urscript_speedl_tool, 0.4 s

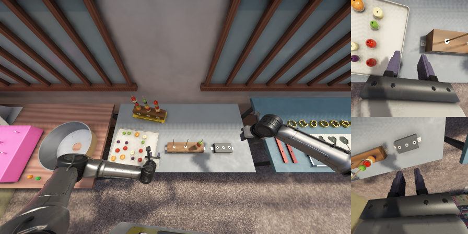R 381 623 177, 0 100 0, 99 0 -10, 24. L -139 820 108, 5 78 62, 100 0 -9, 43. Base. Head 6 64. Camera 941, 0 90 43, 100 0 0

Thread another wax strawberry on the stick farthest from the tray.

speedl(in_tool([0.000, 0.000, 0.000, 0.00, 0.00, 0.00]), a=5) # right
rq_move(189) # right
speedl(in_tool([-0.067, -0.215, 0.026, 0.00, 0.00, 0.00]), a=5) # left
rq_move(139) # left
set_base([0.000, 0.000, 0.000])
set_head([0.00, 0.00])
